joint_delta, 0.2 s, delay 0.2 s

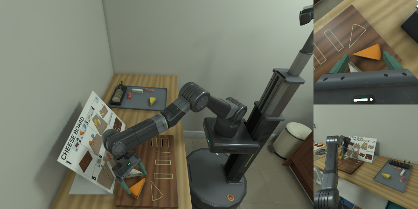R joints -34 64 31 28 96 -110, 596 421 63, -40 29 -87, 58 81 0, 93. Torso joints 412. Base. Camera 516 774 782, 0 -78 -63, -100 -2 2

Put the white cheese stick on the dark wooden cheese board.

R560428582508465548460
